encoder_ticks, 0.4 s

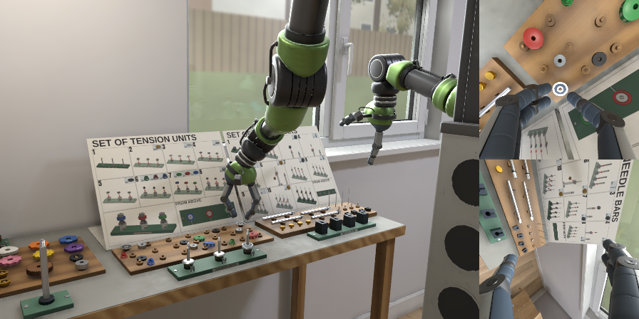R joints 5 -16 124 -5 -104 -5, 456 -267 256, 69 -8 -72, 72 4 69, 126, tips 0 -75 146, 12 74 147, -12 74 147. L joints -24 20 51 -41 -64 -92, 557 76 52, -2 -3 -100, 67 75 -4, 24, tips 0 21 145, 12 -20 146, -12 -20 147. Torso joints 814. Base. Camera -420 669 423, 84 -50 -19, -51 -86 2
2106,1871,3458,1994,864,1993,126,0,-75,146,12,74,147,-12,74,147,1778,2274,2629,1585,1321,1004,24,0,21,145,12,-20,146,-12,-20,147,814,0,0,2048

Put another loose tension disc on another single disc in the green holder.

2106,1871,3458,1994,864,1993,126,0,-75,146,12,74,147,-12,74,147,1778,2288,2580,1574,1350,1024,24,0,21,145,12,-20,147,-12,-20,147,814,0,0,2048
